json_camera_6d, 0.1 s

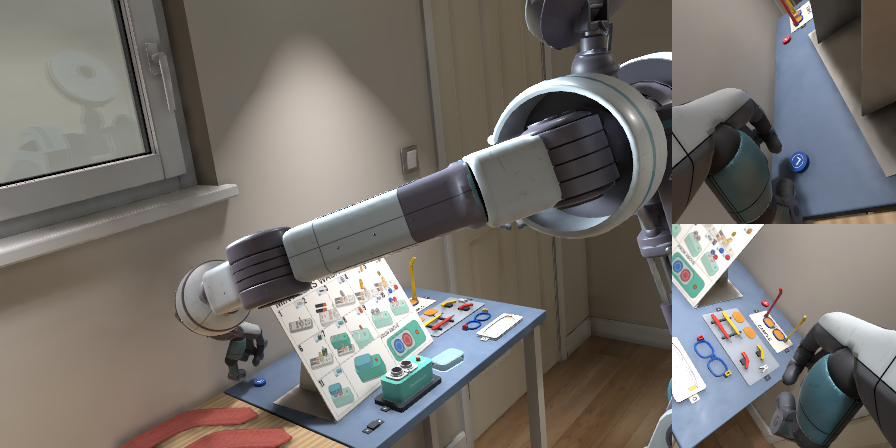R 509 14 1778, 14 96 25, -96 6 28, 2, tips 24 42 133, 27 75 135, 9 54 93. L -215 362 1539, 7 94 32, -45 32 -83, 21, tips 24 -29 134, 25 -87 135, 9 -54 93. Base. Camera 740, -14 -96 -24
{"right": {"position": [0.509, 0.014, 1.778], "rotation": [-0.258, 0.274, -0.926, -0.956, 0.064, 0.285], "gripper": 0.002, "thumb": [0.024, 0.042, 0.133], "index": [0.027, 0.075, 0.135], "middle": [0.009, 0.054, 0.093]}, "left": {"position": [-0.215, 0.362, 1.539], "rotation": [0.889, 0.086, -0.450, -0.452, 0.317, -0.834], "gripper": 0.021, "thumb": [0.024, -0.029, 0.134], "index": [0.025, -0.087, 0.135], "middle": [0.009, -0.054, 0.093]}, "base": [0.000, 0.000, 0.000]}

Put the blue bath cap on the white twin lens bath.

{"right": {"position": [0.509, 0.014, 1.778], "rotation": [-0.258, 0.274, -0.927, -0.957, 0.063, 0.285], "gripper": 0.003, "thumb": [0.024, 0.042, 0.133], "index": [0.026, 0.075, 0.136], "middle": [0.009, 0.054, 0.093]}, "left": {"position": [-0.212, 0.377, 1.546], "rotation": [0.884, 0.098, -0.457, -0.463, 0.314, -0.829], "gripper": 0.021, "thumb": [0.024, -0.028, 0.134], "index": [0.025, -0.087, 0.135], "middle": [0.009, -0.054, 0.092]}, "base": [0.000, 0.000, 0.000]}
